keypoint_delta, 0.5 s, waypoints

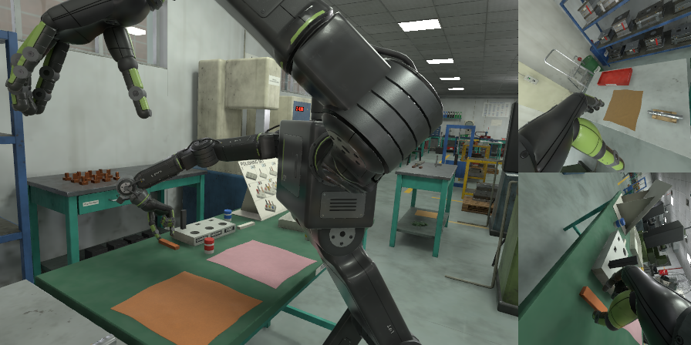R -323 431 1162, 34 90 -29, 64 0 77, 24, tips 15 20 125, 15 74 126, 6 44 74, -10 40 66, -22 39 59. L -197 -5 394, 0 100 0, 98 0 19, 96, tips 15 12 123, 21 -106 124, 4 -106 125, -13 -107 122, -28 -104 102. Base. Camera 472, 1 16 99, 100 -5 0

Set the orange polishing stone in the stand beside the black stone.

R503532495498500497503500505t500500500m500499499r500500500l500500500 L500500499501500501501500501 B500500500
